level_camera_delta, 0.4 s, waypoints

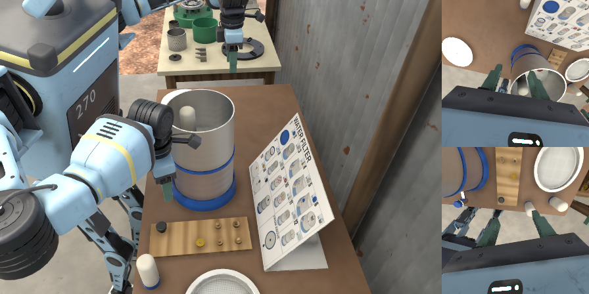R -145 631 523, -1 100 1, 39 1 -92, 68. L 28 528 917, 0 100 0, 11 0 -99, 55. Base. Camera 962, -1 69 72, 100 1 0

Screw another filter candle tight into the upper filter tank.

R500560410500471499500 L499500500500501500500 B500500500
